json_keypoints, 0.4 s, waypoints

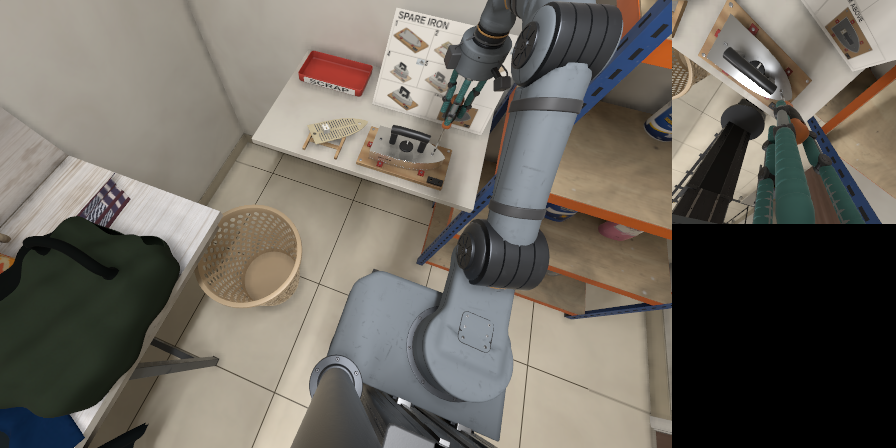R 645 107 237, -1 0 -100, 100 -10 -1, 38. Base. Camera -5 190 809, 37 15 -92, 36 -93 0
{"arm": {"points": [646.6, 107.2, 357.2, 616.5, 109.5, 237.5, 674.3, 103.9, 237.0]}, "base": [0.0, 0.0, 0.000]}

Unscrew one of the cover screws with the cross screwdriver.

{"arm": {"points": [647.3, 106.8, 360.6, 635.9, 125.7, 240.6, 657.2, 87.1, 240.6]}, "base": [0.3, 0.0, 0.000]}
